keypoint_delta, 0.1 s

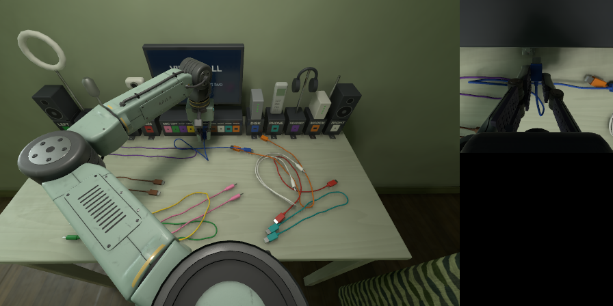R -95 515 525, -1 100 4, 100 1 1, 16. Base. Head 0 50. Camera 573, 0 76 65, 100 0 0

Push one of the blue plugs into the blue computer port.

R499504501506500500494500500
